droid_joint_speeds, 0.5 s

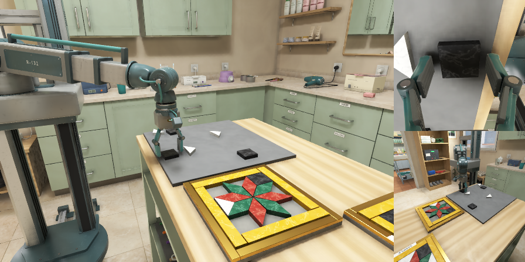R joints -54 82 72 74 0 -82 48, 404 485 33, 0 0 -100, 10 -100 0, 64. Torso joints 671. Base. Camera 1094 316 346, -88 34 -33, 37 93 -3

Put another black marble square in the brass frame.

[0.00, 0.00, 0.000, 0.000, 0.00, 0.00, 0.00, 0.58, 0.000, 0.000, 0.000, 0.000]
